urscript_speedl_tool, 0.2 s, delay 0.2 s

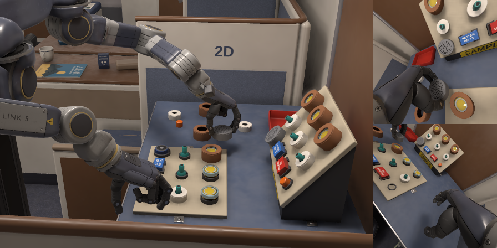R -95 567 747, 0 100 0, 96 0 27, 68, tips 15 5 124, 24 88 126, 6 88 126, -10 40 66, -22 39 59. L 107 617 1174, 0 100 0, -93 0 -38, 52, tips 15 -13 125, 24 -80 126, 6 -80 126, -10 -41 57, -21 -41 52. Base. Camera 699, 0 46 89, 100 0 0

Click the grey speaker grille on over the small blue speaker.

speedl(in_tool([0.000, 0.000, 0.000, 0.00, 0.00, 0.00]), a=5) # right
rq_move(75) # right
set_thumb([0.000, 0.000, 0.000]) # right
set_index([0.000, 0.000, 0.000]) # right
set_middle([0.000, 0.000, 0.000]) # right
set_ring([0.000, 0.000, 0.000]) # right
set_little([0.000, 0.000, 0.000]) # right
speedl(in_tool([-0.048, 0.225, -0.002, -0.01, -0.01, 0.14]), a=5) # left
rq_move(157) # left
set_thumb([0.000, -0.008, 0.000]) # left
set_index([0.000, 0.000, 0.000]) # left
set_middle([0.000, 0.000, 0.000]) # left
set_ring([-0.001, -0.007, -0.003]) # left
set_little([0.000, 0.000, 0.000]) # left
set_base([0.000, 0.000, 0.00])
